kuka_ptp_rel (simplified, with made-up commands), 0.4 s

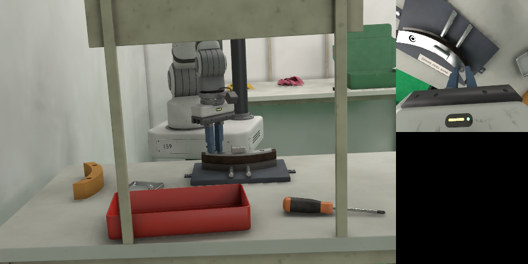R joints -28 20 126 0 35 154, 420 189 923, -1 -1 -100, 81 -58 0, 16. Torso joints 498. Camera 1737 568 1255, -93 -30 -21, -29 95 -6

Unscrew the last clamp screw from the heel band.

GRIP(0.0)
